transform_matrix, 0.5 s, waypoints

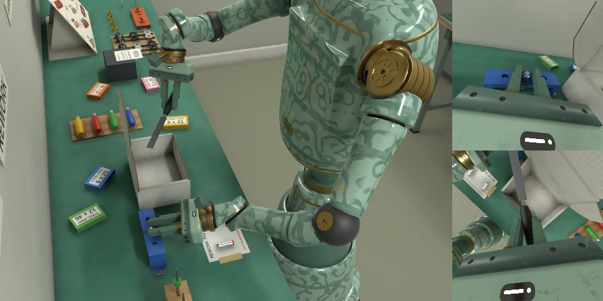R 440 -144 241, 17 27 -95, 86 -52 0, 18. L 546 128 71, 97 -19 -15, -19 -98 0, 23. Base. Camera 616 898 984, -24 -72 -65, -96 29 3
right matrix: 0.489 0.856 0.166 0.440 0.811 -0.517 0.273 -0.144 0.319 0.001 -0.948 0.241; gripper: 0.018
left matrix: 0.147 -0.188 0.971 0.546 -0.032 -0.982 -0.186 0.128 0.989 -0.003 -0.150 0.071; gripper: 0.023
base: 0.000 0.000 0.000

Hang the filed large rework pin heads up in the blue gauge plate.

right matrix: 0.490 0.856 0.165 0.441 0.812 -0.517 0.270 -0.143 0.317 0.002 -0.949 0.241; gripper: 0.000
left matrix: 0.152 -0.188 0.970 0.532 -0.024 -0.982 -0.187 0.132 0.988 0.005 -0.154 0.085
base: 0.000 0.000 -0.001
